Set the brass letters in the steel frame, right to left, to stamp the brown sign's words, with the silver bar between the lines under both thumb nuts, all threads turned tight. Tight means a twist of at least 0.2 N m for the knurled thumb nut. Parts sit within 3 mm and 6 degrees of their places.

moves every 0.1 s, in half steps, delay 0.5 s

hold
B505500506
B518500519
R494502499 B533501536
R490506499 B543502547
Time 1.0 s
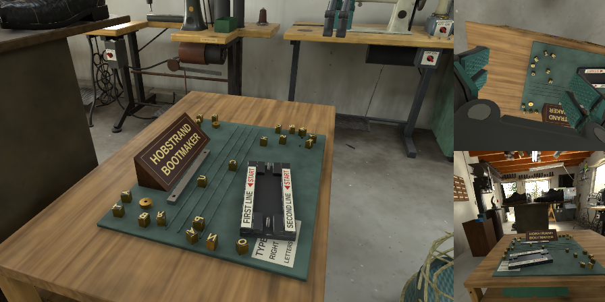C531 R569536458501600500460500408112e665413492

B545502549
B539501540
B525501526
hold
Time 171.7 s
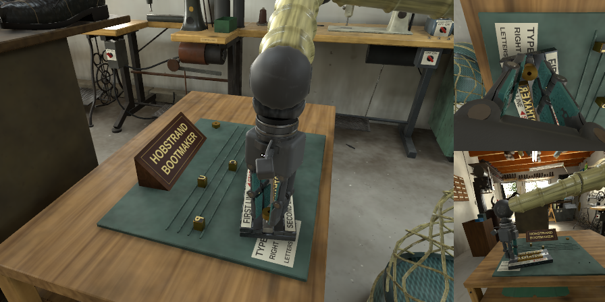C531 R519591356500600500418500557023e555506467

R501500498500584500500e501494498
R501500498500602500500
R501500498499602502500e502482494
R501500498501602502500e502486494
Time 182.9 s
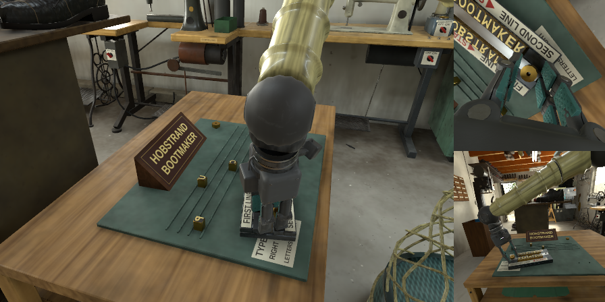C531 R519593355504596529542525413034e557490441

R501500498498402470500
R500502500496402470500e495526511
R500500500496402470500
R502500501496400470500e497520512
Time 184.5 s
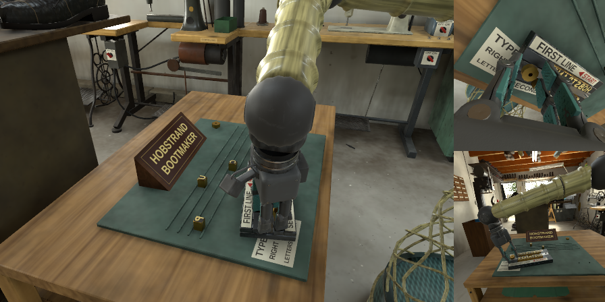C531 R519594355504596529463474589034e554507449

R502500499503562519500
R500500500503590528500e501492498
R502500501504598530500
R502500501504600530500e501490496
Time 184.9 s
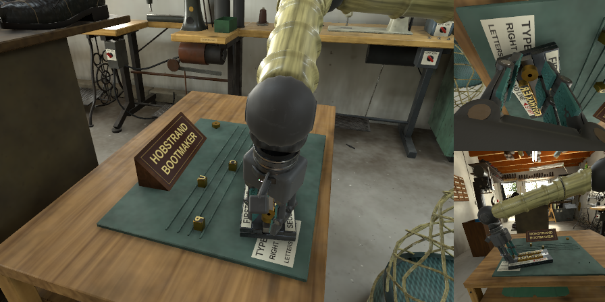C531 R519594355504596529420486558034e553508449

R502500499504600530500
R501500498504600530500e502484492
R501498498504598530500e502486494
R501498498504598530500e502488494
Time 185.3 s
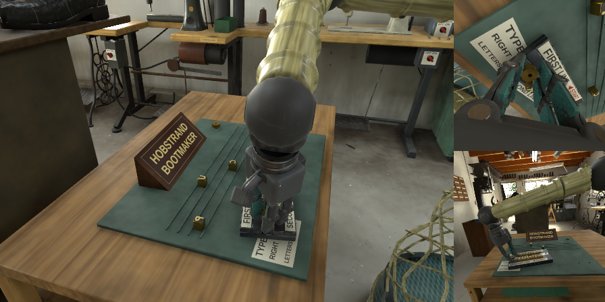C531 R519594355504596529457476587024e554507449

R501498498504598530500e502486492
R501498498504600532500
R501498498504600532500e504476493
R501498498504598530500e502486492
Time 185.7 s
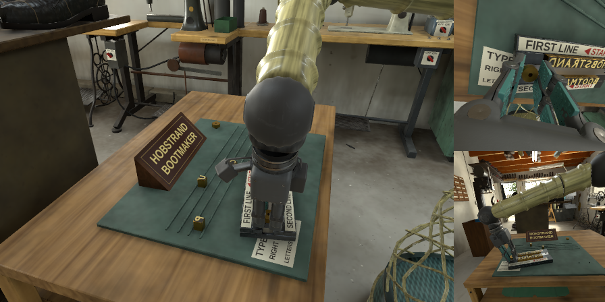C531 R519594355504596529542472586024e554504448

R500498500504598530500
R500498500504598530500e505478491
R501496498504600530500e505480491
R502498501504600530500e505480491
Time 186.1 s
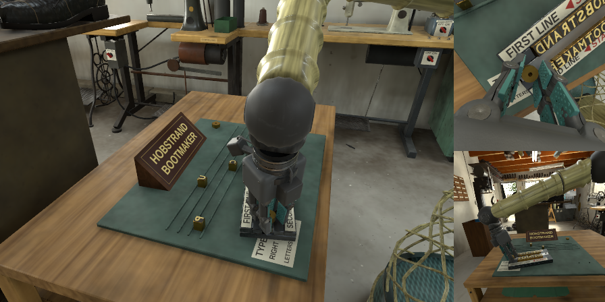C531 R519594355504596529590484542024e554501446

R502498501504600532500
R502498501504598530500e506476487
R502498501504598530500
R502500501504600530500e507474483
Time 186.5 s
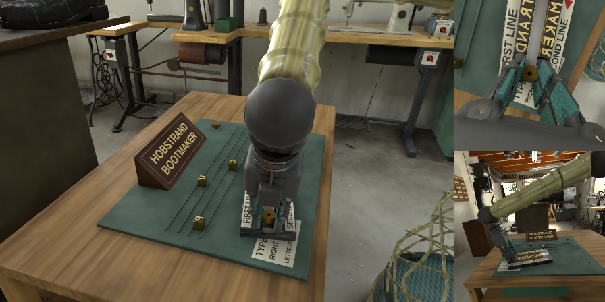C531 R519594355504596529592508461024e555496444

R502500501506600531500e507476481
R502500501504602530500
R500498500504604532500e511468476
R500498500504604532500e510470478
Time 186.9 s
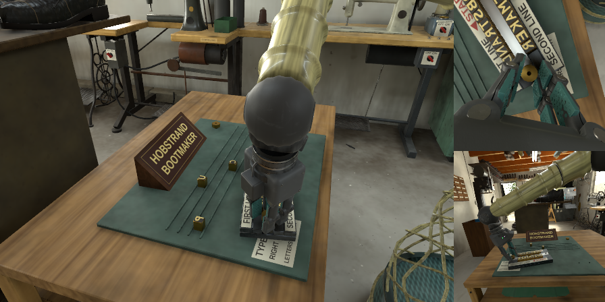C531 R519594355504596528538525411024e557490441

R501498498504604532500e513468475
R501496498504604532500e514466471
R501496498504602530500e517464469
R501496498504604530500e517464467
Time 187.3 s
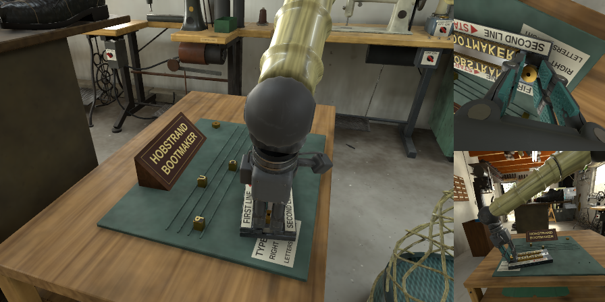C531 R519594355504596529461528412024e559484437

R502496499504596530500e517468469
R502498499503560519500
R502498501502522507500
hold
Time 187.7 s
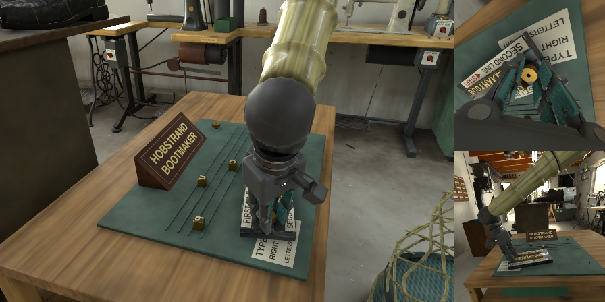C531 R519594355504596529407514467024e562477432

hold
R502498501497456487510
R502498501497414474500e483528531
R500498500496396468500
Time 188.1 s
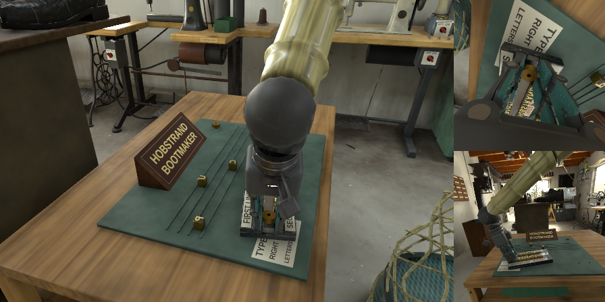C531 R519594355504596529401500513024e564473427

R500498500496394468500e483536533
R500500500496394468500e483540533
R500500500496396468500e484540529
R500502500496396468500
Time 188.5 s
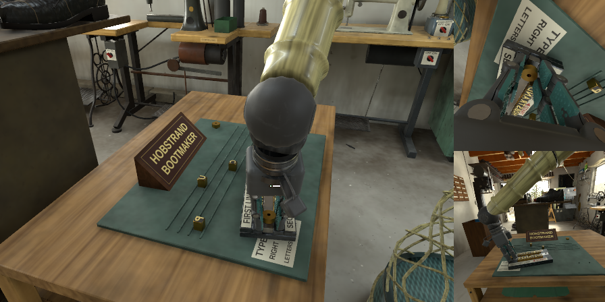C531 R519594355504596529402509483024e563475430

R500500500496396468500e488534522
R502500501496398468500
R500500500496398468500e491532518
R500500500498400470500e491532516
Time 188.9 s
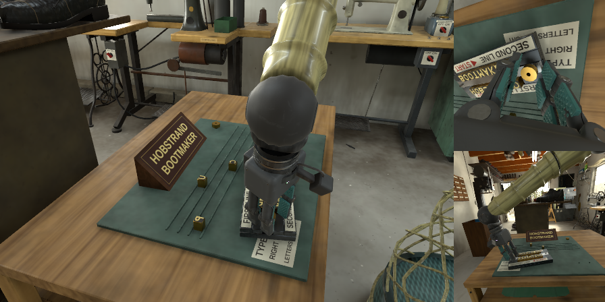C531 R519594355504596529446526420034e559483437

R500500500498402470500
R500500500496402470500e493524511
R501500498496400470500e494526515
R500502500496402470500e494526513
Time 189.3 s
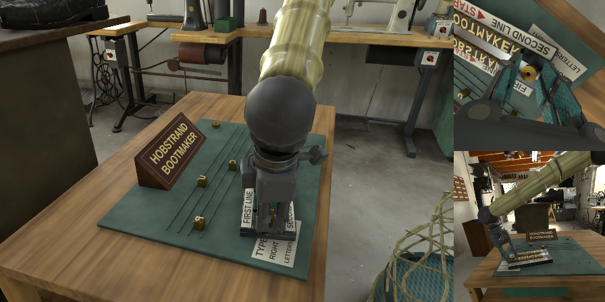C531 R519594355504596529514528405034e558488440

R500500500496402470500e495522509
R500500500496402470500e495522509
R502500501498400470500e495524509
R500500500498400470500
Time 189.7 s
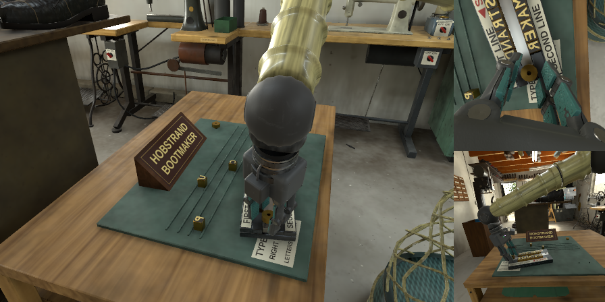C531 R519594355504596529585512448034e556495444

R502500501496400470500e498514508
R502500499496400470500e497518510
R500500500496402470500e497520510
R500500500496402470500
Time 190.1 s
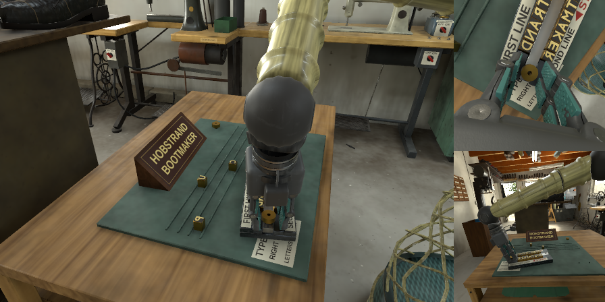C531 R519594355504596529598490519034e555500446

R500500500496402470500e498518508
R500500500496402470500
R500502500496400470500e498516506
R500498500496400470500e498514501
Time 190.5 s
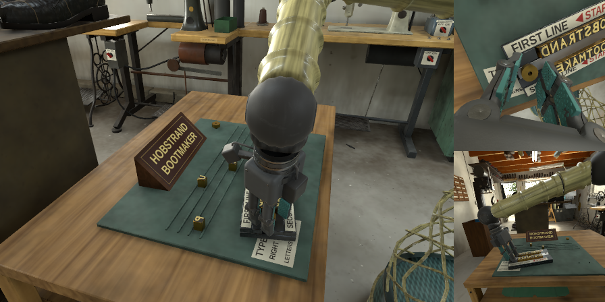C531 R519594355504596529555474579034e554504447

R502498501498400470500e499512504
R500500500496402470500e499512504
R502502501496424476500
R500500500499462489500
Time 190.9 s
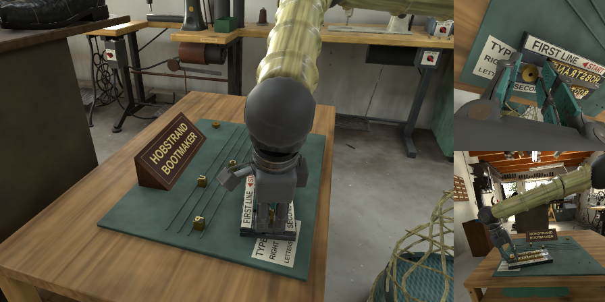C531 R519594355504596529481473594034e554507448

R500498500501512504488e500500500
R500500500503562519500e500500500
R500500500503590528500
R502500499504598530500e502486494
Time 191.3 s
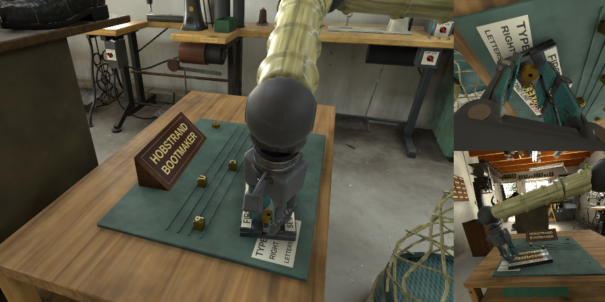C531 R519594355504596529421485560034e553509449

R502500499504600530500e502488494
R502500499504598530500e502488494
R502500499504598530500e502488494
R501498498504600530500e502488494
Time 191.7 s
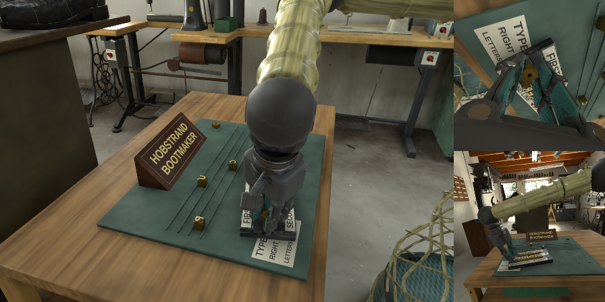C531 R519594355504596529448477582024e553508449

R501498498504600530500
R501498498504600530500e502484492
R501498498504598530500
R501498498504598530500e504482495
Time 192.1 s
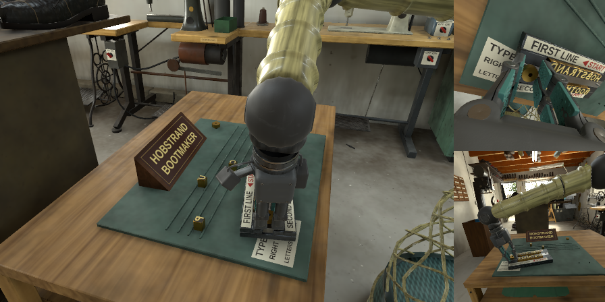C531 R519594355504596529513471595024e554506448

R501498498504598532500e504482495
R501498498504600532500e504480493
R500498500504600530500e505478491
R502498499504598530500e505478491
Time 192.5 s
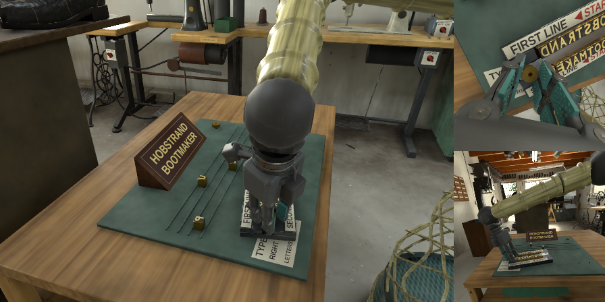C531 R519594355505596529584481550024e554502446

R502498499504598530500
R502498501504598530500e505476489
R502498501504600530500e505478489
R502500501504600530500e506478487
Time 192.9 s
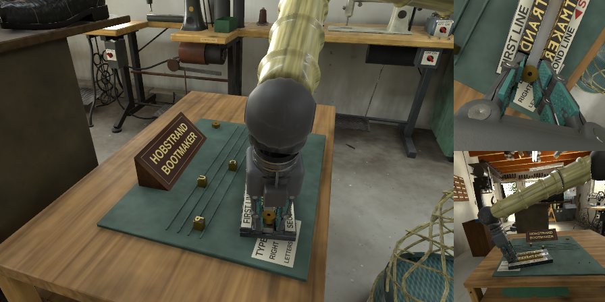C531 R519594355504596529598502479024e555498445

R500500500504598530500
R502500501504600530500e509470484
R502498501504602532500e508472486
R502498501506604533500e510472480
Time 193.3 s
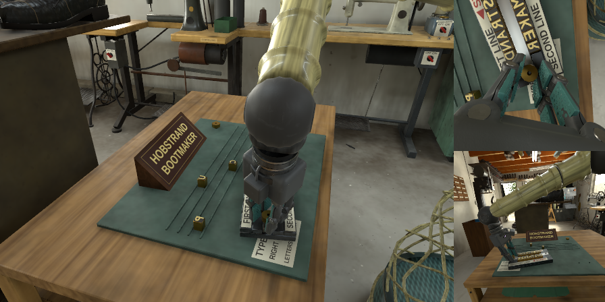C531 R519594355504596529556522420024e556493443

R501498498506604531500
R501498498504602530500e513466475
R501496498504602532500e512468478
R502496499504604532500
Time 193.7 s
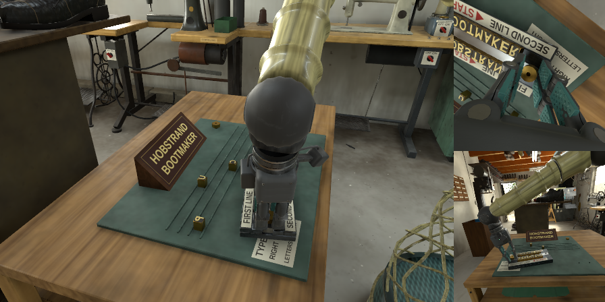C531 R519594355504596528481529406024e558487439

R502496499504604532500e516464471
R501496498504596530500
R502496499503560519500e512480480
R502496499
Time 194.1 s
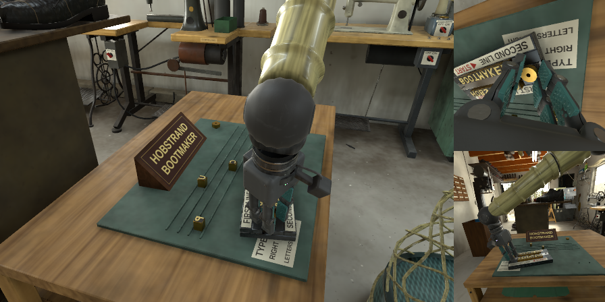C531 R519594355504596529416519449024e560480434

R502498499500504500500
hold
R502498499501492498510
R502496501497456487500
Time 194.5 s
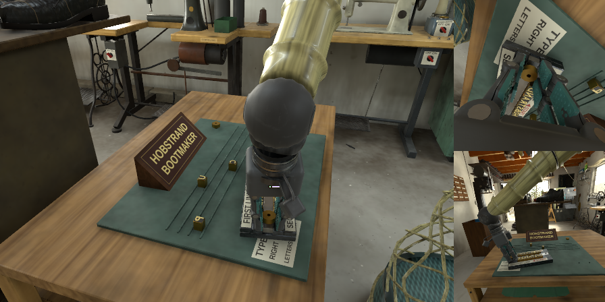C531 R519594355504596529401501511024e564474428

R500496500497418474500e486526529
R498500501496400470500e480538534
R500502500496398468500e483538531
R500500500496398470500e486532527
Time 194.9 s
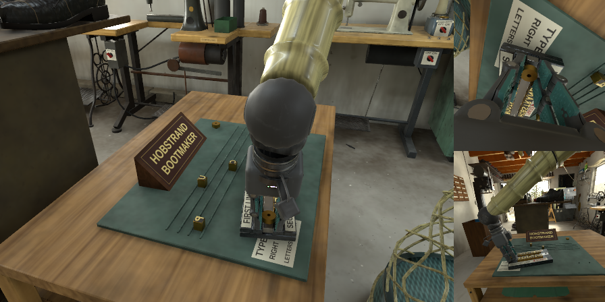C531 R519594355504596529401501511028e564474428

R500500500496398470500e485536523
R499500502496398468500
R500500500496398468500e490530520
R501498498496396470500e490530520
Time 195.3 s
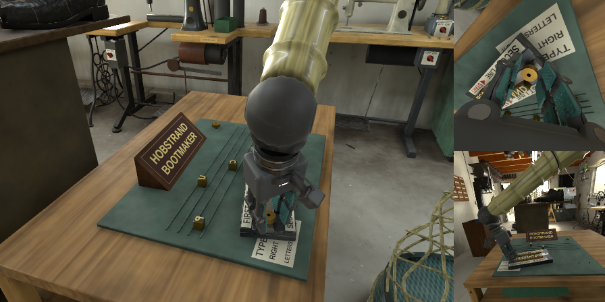C531 R519594355504596529413517454034e561478433

R500502500496398470500e491532518
R499500502498398470500e492528514
R500500500498398470500
R501500498496402470500e495522511
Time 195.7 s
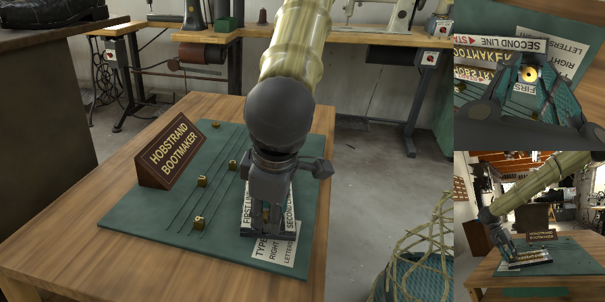C531 R519594355504596529484529406034e558487440

R501502498496402470500e494528513
R500502500496402470500e495524511
R500498500498402470500e495522509
R502498501498402470500
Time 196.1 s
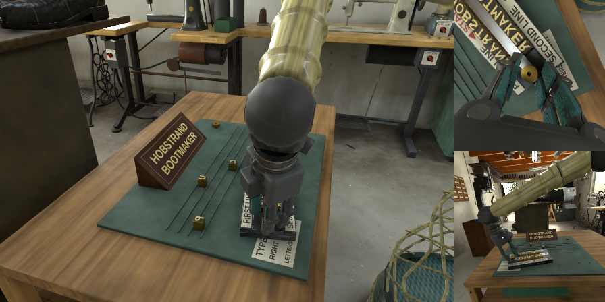C531 R519594355504596529559521422034e556493443

R502502501496402470500e497518510
R500500500495402472500e497520512
R500500500496402470500e497520510
R500500500498402470500e497518503
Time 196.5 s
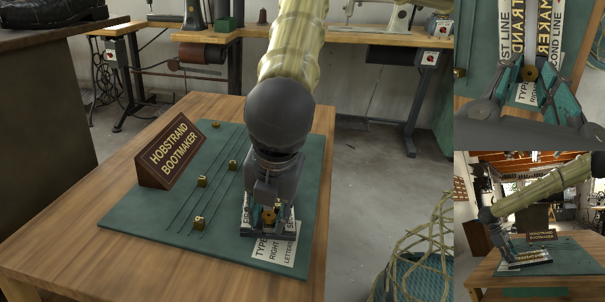C531 R519594355504596529599501483034e555498445

R501500498498402470500e498516506
R502500499496402470500e498518508
R502500501496404470500
R500500500496402470500e498514506
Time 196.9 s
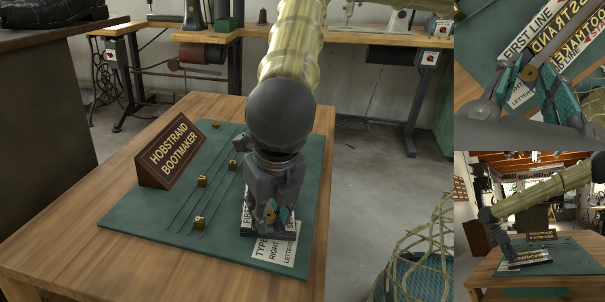C531 R519594355504596529582480553034e554502447

R500498500495402472500
R500500500496402470500e498516506
R499500502496402470500
R500502500496402470500e499512504
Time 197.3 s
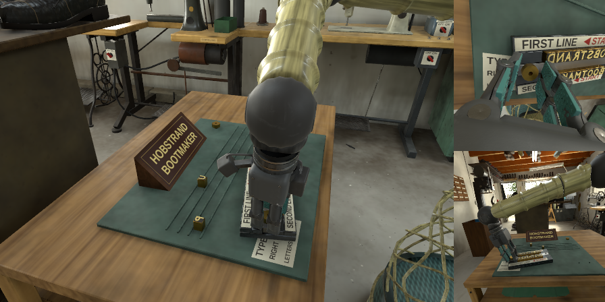C531 R519594355504596529520471593034e554506448

R500500500498428479500
R502500501498468491482
R500500500500518506500e499504502
R500500500503564519500
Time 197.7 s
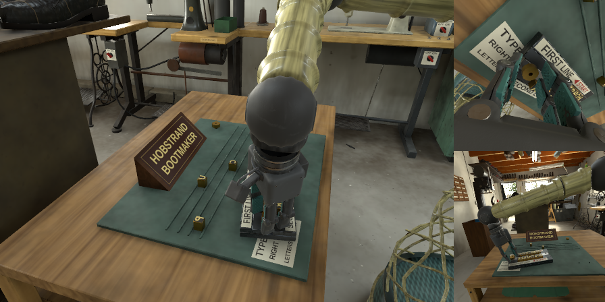C531 R519594355504596529446478582034e553508449

R502500499505590526500e502490494
R502500499504598530500e501490496
R502500499504598530492e501490496
R502500499506600531500e502490494
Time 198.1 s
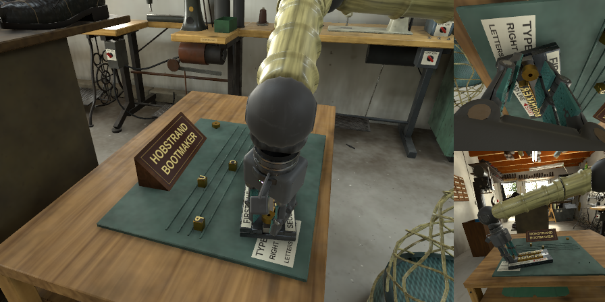C531 R519594355504596529426483565024e553509450

R502500499506600531500
R502500499506598531500e503482490
R502500499507598529500
R502502499505598528500e502486492
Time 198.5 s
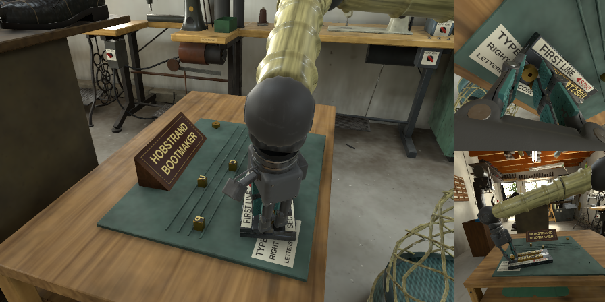C531 R519594355504596528488473596023e554507449

R501500498504598530500e502486492
R501500498504596530500e503484490
R501502498505598528500e503486490
R501502498504598530500
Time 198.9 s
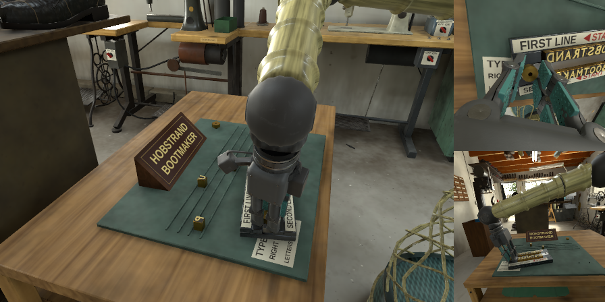C531 R519594355504596528561475576023e554504448

R502502499504598530500e504480493
R502502499504600532500e504480493
R500502500504602532500e505478491
R500500500504604532500e505476489
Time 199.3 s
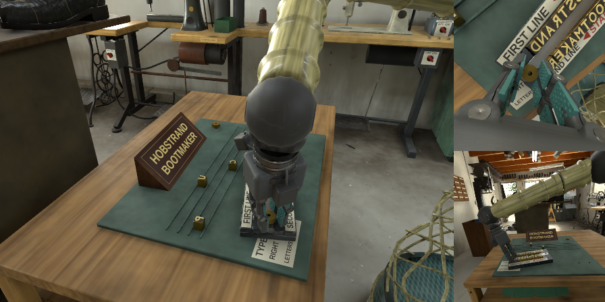C531 R519594355504596529599491513023e555500446

R500500500506604533500e506474485
R502500501506604533500e507472483
R502500501506604533500e507472481
R502502499506604531500e508474479
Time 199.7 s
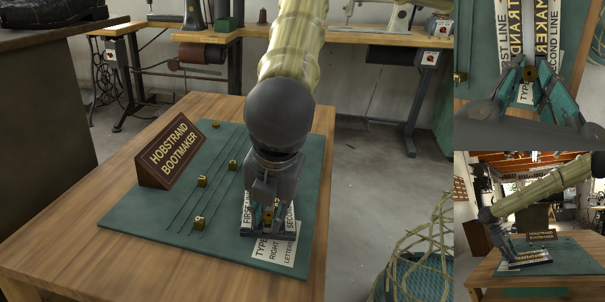C531 R519594355504596529587511451023e555497445

R502502501506604531500e509472475
R502502501506606533500e510470478
R500502500506604533500
R502502501505572520500e507480481
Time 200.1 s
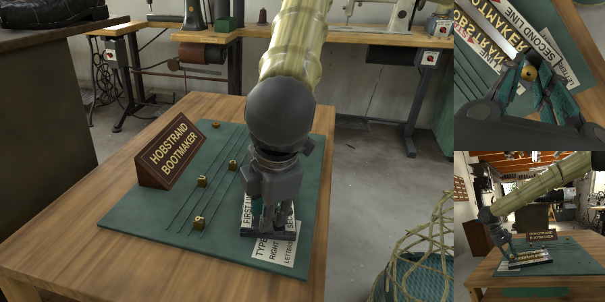C531 R519594355504596528516527405024e557490442

R502502501504532509500
R500502500
hold
R499502502500504500500
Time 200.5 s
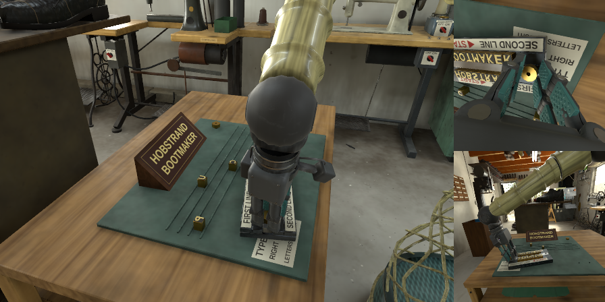C531 R519594355503596528442525423024e559484438

R500502500502536509500
R500502500504574522500e510480480
R502502501505598528500
R502502499504606530500e514470471
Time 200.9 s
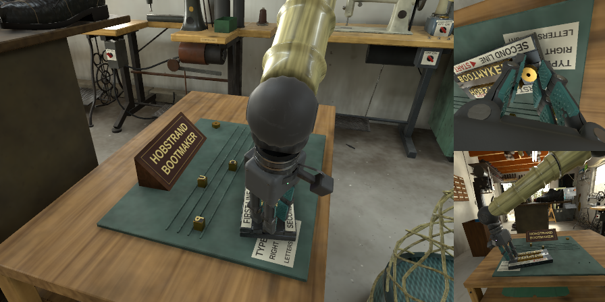C531 R519594355503596529431523432023e559483437

R502504499503590526500
R502502499503546513500
hold
hold
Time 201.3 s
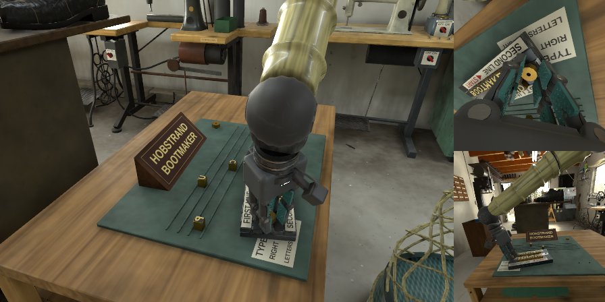C531 R519594355503596528406513469023e561478434

R502502499500500500511
hold
hold
hold
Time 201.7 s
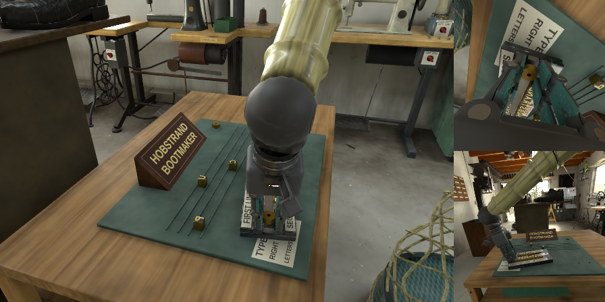C531 R519594355504596529400501509022e563475430

hold
hold
R500484500
R500468500e507482506
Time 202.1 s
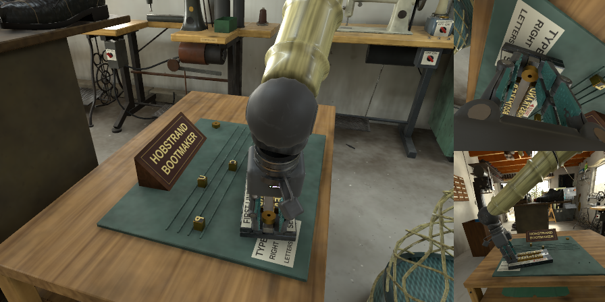C531 R519594355504596529400501509034e563475430

R500454500e508478510
R499450502500500500506e509474511
R497446510500494500500e511468520
R496446522500484500500e512468532
R492452543498470501500e511466557
R486458565494456500500e511466582
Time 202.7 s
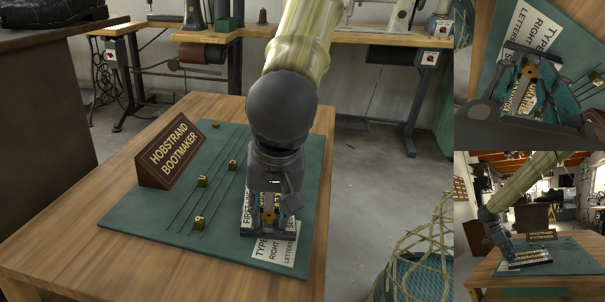C531 R519590355504596529400501509034e564471431

R482466588492438498500e509472610
R477476608493426496500e511486636
R474488617493418496500e513502649
R473496621493416494500e517516656
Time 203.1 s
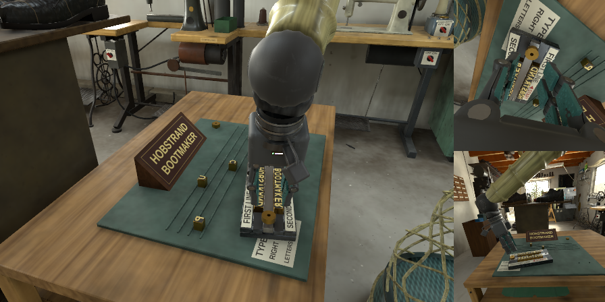C531 R519580357502596529400501504040e566466435

R473498621493416494500e522528653
R472500619494416492500e528536647
R471500612496420491500e529542628
R472500609498424491500e530546616
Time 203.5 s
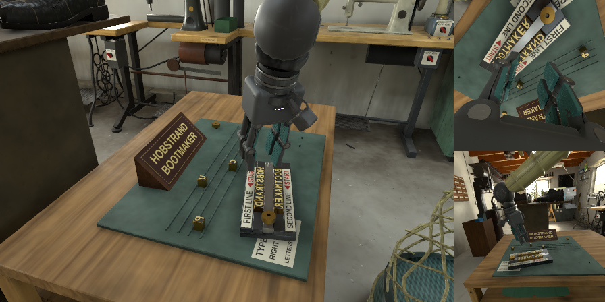C531 R514572378490597520411501454040e569461466

R473500605498424491500e529562612
R471500604500424492500e529564599
R471502606502426492500e528552578
R472502602502426492500e526544563
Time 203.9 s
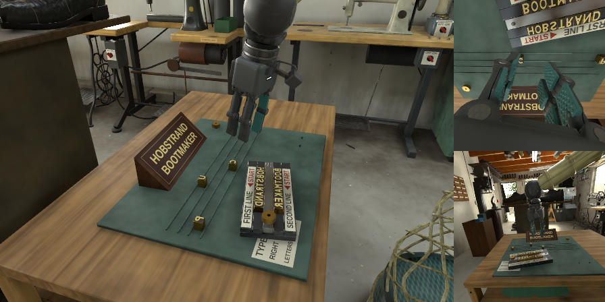C531 R508572404486599507455500410040e575468497

R470506602502424492500e524542554
R469526606504422493500e520546547
R471550604506422493500e511552536
R475568591505432495500e505554526
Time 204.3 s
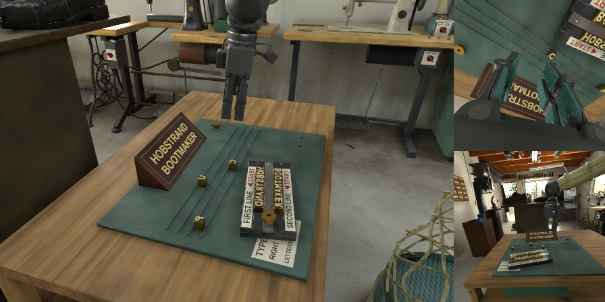C531 R503572424490599499504500400040e580478515

R480574571505446497500e500550516
R487564546504462499500e496538507
R493546527504476499500e497524503
R497522512
